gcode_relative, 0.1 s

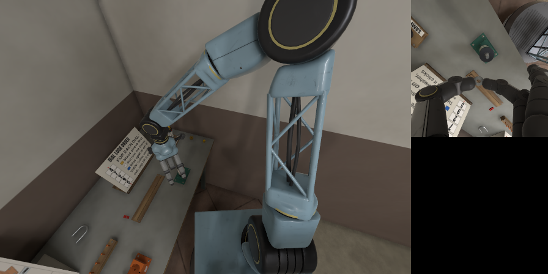R 419 361 164, 1 0 -100, -89 -46 -1, 12, tips 0 -20 158, 30 105 171, 0 15 160, -30 106 171. Base. Camera 17 200 820, 64 -3 -76, -4 -100 0

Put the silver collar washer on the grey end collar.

G91 G1 X1.1 Y-9.9 Z-3.5 A0.0 B0.1 C-1.5 S8.9
M100 (thumb) 0.0 -1.0 0.5
M100 (index) 0.0 1.7 -1.5
M100 (ring) 0.0 1.8 -1.0
